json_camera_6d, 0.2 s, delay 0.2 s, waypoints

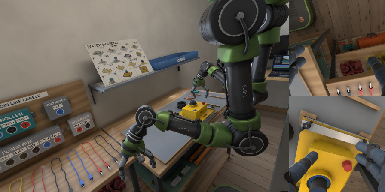R 447 0 1085, 23 92 30, 89 -8 -45, 65, tips 0 -42 146, 12 40 147, -12 40 147. L -25 297 548, 15 93 34, -91 26 -31, 109, tips 0 64 146, 12 -63 147, -12 -63 147. Base. Camera 586, -16 -92 -35
{"right": {"position": [0.447, 0.000, 1.085], "rotation": [0.391, -0.374, 0.841, 0.890, -0.079, -0.449], "gripper": 0.065, "thumb": [0.000, -0.042, 0.146], "index": [0.012, 0.040, 0.147], "middle": [-0.012, 0.040, 0.147]}, "left": {"position": [-0.025, 0.297, 0.548], "rotation": [0.374, 0.261, -0.890, -0.915, 0.261, -0.308], "gripper": 0.109, "thumb": [0.000, 0.064, 0.146], "index": [0.012, -0.063, 0.147], "middle": [-0.012, -0.063, 0.147]}, "base": [0.000, 0.000, 0.000]}

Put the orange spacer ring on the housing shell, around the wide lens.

{"right": {"position": [0.455, -0.038, 1.214], "rotation": [0.565, -0.368, 0.739, 0.801, 0.028, -0.598], "gripper": 0.067, "thumb": [0.000, -0.043, 0.146], "index": [0.012, 0.041, 0.147], "middle": [-0.012, 0.041, 0.147]}, "left": {"position": [-0.025, 0.298, 0.548], "rotation": [0.368, 0.262, -0.892, -0.918, 0.258, -0.303], "gripper": 0.110, "thumb": [0.000, 0.064, 0.146], "index": [0.012, -0.063, 0.147], "middle": [-0.012, -0.063, 0.147]}, "base": [0.000, 0.000, -0.001]}
